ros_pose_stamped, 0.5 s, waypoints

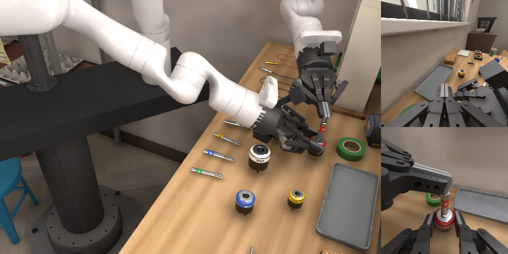R 570 497 49, 52 74 -44, 82 -57 1, 35. L 561 517 123, 85 -41 -33, -43 -90 0, 0. Camera 998 -17 617, -68 34 -66, 44 90 0
right_pose: {position: {x: 0.5696, y: 0.4966, z: 0.0491}, orientation: {x: -0.751, y: -0.393, z: -0.472, w: 0.244}}
right_gripper: {position: 0.0353}
left_pose: {position: {x: 0.5611, y: 0.5173, z: 0.1228}, orientation: {x: 0.796, y: -0.180, z: 0.564, w: 0.130}}
left_gripper: {position: 0.0000}

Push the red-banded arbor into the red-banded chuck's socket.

right_pose: {position: {x: 0.5705, y: 0.4964, z: 0.0496}, orientation: {x: -0.752, y: -0.391, z: -0.471, w: 0.246}}
right_gripper: {position: 0.0000}
left_pose: {position: {x: 0.5613, y: 0.5171, z: 0.1268}, orientation: {x: 0.800, y: -0.182, z: 0.557, w: 0.128}}
